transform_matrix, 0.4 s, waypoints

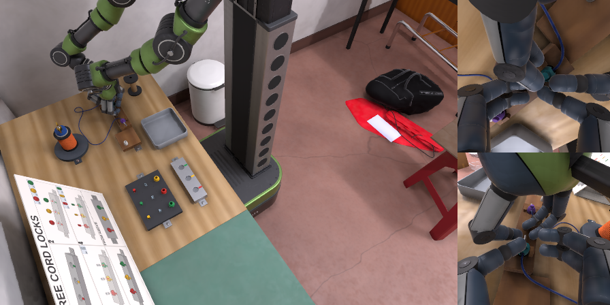R 416 -187 56, 6 90 -42, 95 9 31, 15, tips 0 -18 131, 12 14 131, -12 14 131. L 402 -164 30, 0 0 -100, -79 -61 0, 8, tips 0 13 129, 12 -12 130, -12 -12 131. Base. Camera 567 780 1018, -33 -45 -83, -81 58 0
right matrix: -0.318 0.946 0.058 0.416 0.419 0.086 0.904 -0.187 0.851 0.312 -0.423 0.056; gripper: 0.015; thumb: 0.000 -0.018 0.131; index: 0.012 0.014 0.131; middle: -0.012 0.014 0.131
left matrix: 0.614 -0.790 0.000 0.402 -0.790 -0.614 -0.003 -0.164 0.003 0.002 -1.000 0.030; gripper: 0.008; thumb: 0.000 0.013 0.129; index: 0.012 -0.012 0.130; middle: -0.012 -0.012 0.131
base: 0.000 0.000 0.000

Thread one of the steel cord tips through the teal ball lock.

right matrix: -0.319 0.946 0.060 0.416 0.419 0.085 0.904 -0.187 0.850 0.314 -0.423 0.057; gripper: 0.013; thumb: 0.000 -0.015 0.129; middle: -0.012 0.013 0.130
left matrix: 0.613 -0.790 0.001 0.402 -0.790 -0.613 -0.002 -0.166 0.002 0.001 -1.000 0.028; gripper: 0.007; thumb: 0.000 0.011 0.130; index: 0.012 -0.009 0.130; middle: -0.012 -0.010 0.131
